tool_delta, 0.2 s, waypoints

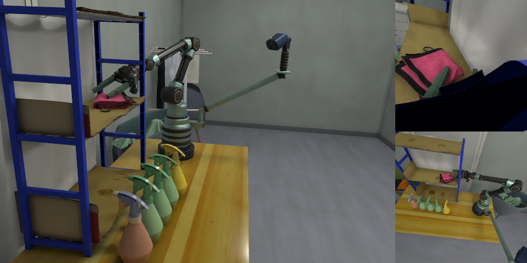R -323 216 1116, -54 37 -76, -84 -19 51, 58. Camera 570, 1 30 96, 100 -4 0

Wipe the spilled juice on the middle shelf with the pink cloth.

R495505492499496499492
